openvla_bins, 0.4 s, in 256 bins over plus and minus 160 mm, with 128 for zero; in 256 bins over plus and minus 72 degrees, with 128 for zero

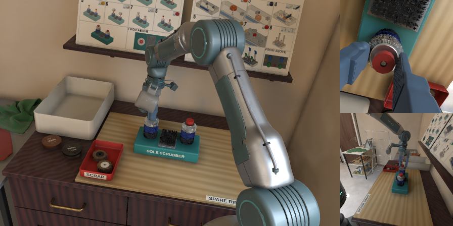R -69 14 1236, -11 86 50, -5 50 -87, 37. Camera 855, 11 -84 -54

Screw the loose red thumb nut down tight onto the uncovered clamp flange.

138 126 133 138 52 79 105
